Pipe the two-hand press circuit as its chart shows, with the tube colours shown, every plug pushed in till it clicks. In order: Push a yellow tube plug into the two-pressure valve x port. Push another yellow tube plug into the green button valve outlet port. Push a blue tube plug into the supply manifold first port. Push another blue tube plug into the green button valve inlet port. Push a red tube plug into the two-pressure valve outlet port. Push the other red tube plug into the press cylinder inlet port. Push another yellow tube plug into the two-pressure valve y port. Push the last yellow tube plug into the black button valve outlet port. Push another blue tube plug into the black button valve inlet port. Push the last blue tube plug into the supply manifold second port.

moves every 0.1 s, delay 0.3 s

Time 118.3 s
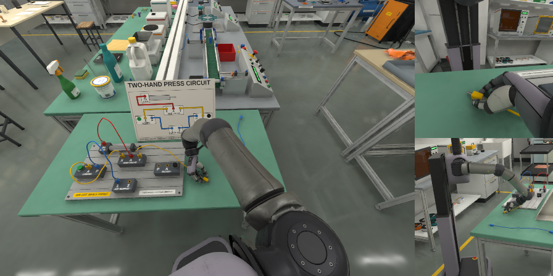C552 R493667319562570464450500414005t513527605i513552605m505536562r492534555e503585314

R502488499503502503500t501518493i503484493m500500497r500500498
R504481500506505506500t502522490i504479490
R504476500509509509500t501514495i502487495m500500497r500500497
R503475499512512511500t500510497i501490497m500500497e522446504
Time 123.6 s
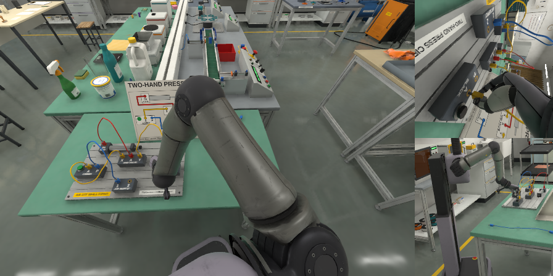C552 R452651330527575560406506534002t513529604i513551605m506538553r492537547e493548303

hold
Rt504524489i503474487
R502503499t505525488i504473486
R503506498t505526487
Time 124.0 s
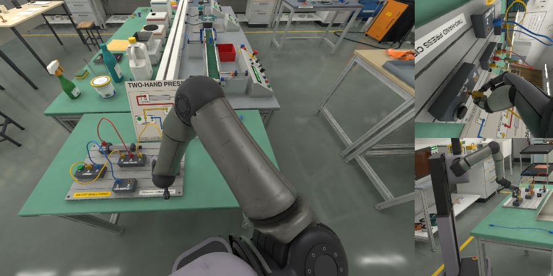C552 R452651330527575560406505534001t513531604i515551605m506538553r492537547e493548303

R503508498
R503511498
R502510499e500510505
R503511499
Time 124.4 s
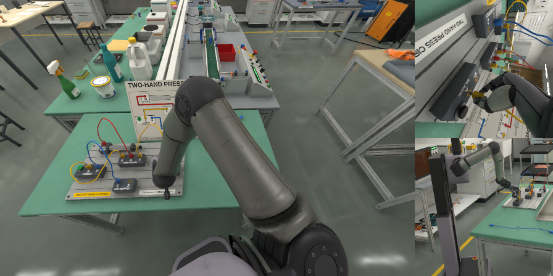C552 R452652330526575560406505534001t514531604i513551605m506538553r492537547e493549304

R503510499
R504510499
hold
R505508498
